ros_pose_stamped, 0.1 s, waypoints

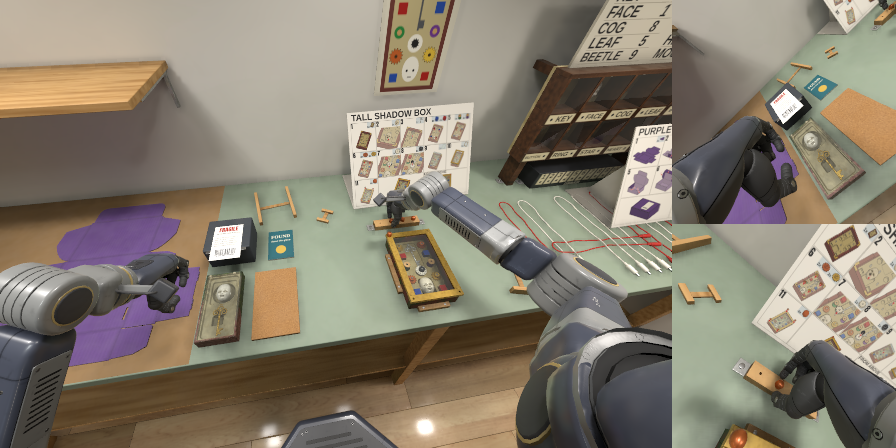R 637 -279 31, 0 0 -100, 100 0 0, 11, tips 15 28 124, 15 65 125, 7 43 74, -10 41 66, -21 39 60. L 408 250 143, 0 0 -100, -99 15 0, 9, tips 18 -30 107, 18 -64 108, 7 -44 74, -10 -40 66, -22 -39 59. Base. Camera 112 -13 618, 67 -11 -74, -17 -99 0
right_pose: {position: {x: 0.6370, y: -0.2787, z: 0.0305}, orientation: {x: -0.708, y: -0.706, z: 0.000, w: 0.001}}
right_gripper: {position: 0.0110}
right_thumb: {thumb_x: 0.0149, thumb_y: 0.0282, thumb_z: 0.1242}
right_index: {index_x: 0.0153, index_y: 0.0650, index_z: 0.1252}
right_middle: {middle_x: 0.0067, middle_y: 0.0434, middle_z: 0.0737}
right_ring: {ring_x: -0.0099, ring_y: 0.0406, ring_z: 0.0661}
right_little: {little_x: -0.0214, little_y: 0.0390, little_z: 0.0597}
left_pose: {position: {x: 0.4084, y: 0.2501, z: 0.1433}, orientation: {x: -0.652, y: 0.758, z: 0.001, w: 0.000}}
left_gripper: {position: 0.0088}
left_thumb: {thumb_x: 0.0177, thumb_y: -0.0299, thumb_z: 0.1066}
left_index: {index_x: 0.0182, index_y: -0.0637, index_z: 0.1076}
left_middle: {middle_x: 0.0066, middle_y: -0.0436, middle_z: 0.0736}
left_ring: {ring_x: -0.0102, ring_y: -0.0402, ring_z: 0.0659}
left_little: {little_x: -0.0217, little_y: -0.0391, little_z: 0.0594}
base: {forward: 0.0000, left: 0.0000, turn_left: 0.000}

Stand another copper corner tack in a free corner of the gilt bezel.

right_pose: {position: {x: 0.6369, y: -0.2787, z: 0.0306}, orientation: {x: -0.708, y: -0.706, z: 0.000, w: 0.001}}
right_gripper: {position: 0.0040}
right_thumb: {thumb_x: 0.0149, thumb_y: 0.0332, thumb_z: 0.1242}
right_index: {index_x: 0.0153, index_y: 0.0610, index_z: 0.1252}
right_middle: {middle_x: 0.0066, middle_y: 0.0435, middle_z: 0.0738}
right_little: {little_x: -0.0211, little_y: 0.0390, little_z: 0.0599}
left_pose: {position: {x: 0.4083, y: 0.2495, z: 0.1435}, orientation: {x: -0.650, y: 0.760, z: 0.001, w: -0.003}}
left_thumb: {thumb_x: 0.0176, thumb_y: -0.0291, thumb_z: 0.1066}
left_middle: {middle_x: 0.0066, middle_y: -0.0436, middle_z: 0.0735}
left_ring: {ring_x: -0.0103, ring_y: -0.0408, ring_z: 0.0650}
left_little: {little_x: -0.0215, little_y: -0.0391, little_z: 0.0594}
base: {forward: 0.0000, left: 0.0000, turn_left: 0.001}
